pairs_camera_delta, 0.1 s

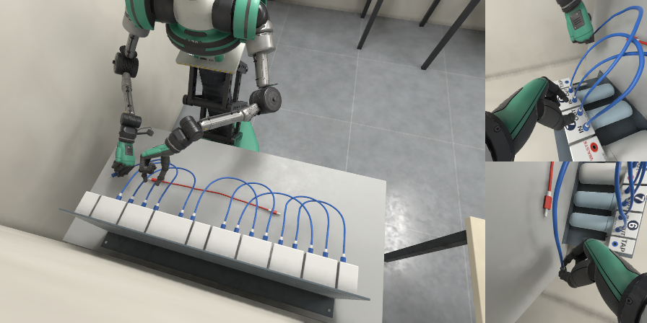R -511 44 1063, -68 63 37, 51 77 -39, 1, tips 15 36 124, 18 59 126, 6 45 63, -10 42 56, -22 42 51. L -299 61 852, -22 97 12, 96 24 -14, 15, tips 15 -26 124, 15 -68 126, 6 -43 74, -10 -40 66, -21 -39 60. Base. Camera 1022, -2 -45 -89

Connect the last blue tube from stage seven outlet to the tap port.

R: position x=+9 y=-23 z=-35 rotation rx=+0.4 ry=-1.4 rz=-6.6 grip=-1 thumb thumb_x=+4 thumb_y=+18 thumb_z=-6 index index_x=+1 index_y=-18 index_z=-7 middle middle_x=+0 middle_y=+0 middle_z=+0 ring ring_x=+0 ring_y=+1 ring_z=-1 little little_x=+0 little_y=+0 little_z=+0 | L: position x=+0 y=+0 z=+0 grip=-1 thumb thumb_x=+0 thumb_y=+1 thumb_z=+0 index index_x=+0 index_y=+0 index_z=-1 middle middle_x=+0 middle_y=+0 middle_z=-1 ring ring_x=+0 ring_y=+0 ring_z=+0 little little_x=+1 little_y=+0 little_z=+0 | base forward=+0 left=+0 turn_left=+0.0
